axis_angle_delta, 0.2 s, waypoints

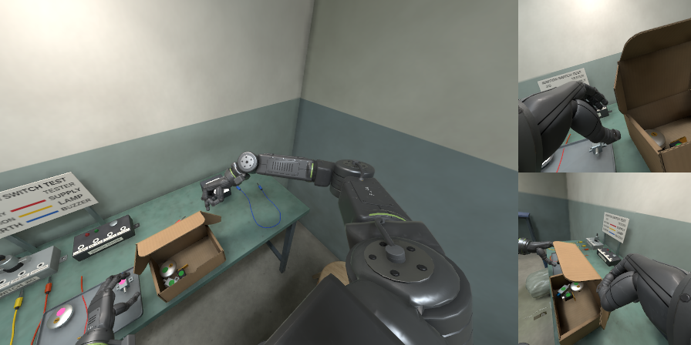R 510 -148 1047, -27 50 -82, 77 63 13, 0, tips 23 42 71, 14 43 105, 5 37 67, -9 34 61, -19 32 56. L 479 129 943, 55 -48 -68, -80 -9 -59, 48, tips 12 -9 105, 18 -70 105, 3 -70 105, -11 -70 102, -23 -71 92. Base. Camera 120 -54 1503, 61 -47 -64, -61 -79 0

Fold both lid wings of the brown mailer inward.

right thumb: -0.3 -0.3 -0.2; index: 0.0 -0.3 0.0; middle: 0.0 0.0 -0.5; ring: 0.0 0.0 -0.5; little: 0.1 0.0 -0.5
left position: 0.0 0.0 0.0; gripper: 4.9; thumb: 0.0 0.1 0.0; index: 0.0 0.1 0.0; middle: 0.0 -0.1 0.0; ring: 0.0 0.0 0.0; little: 0.0 0.1 -0.1
base: 0.0 0.0 0.0
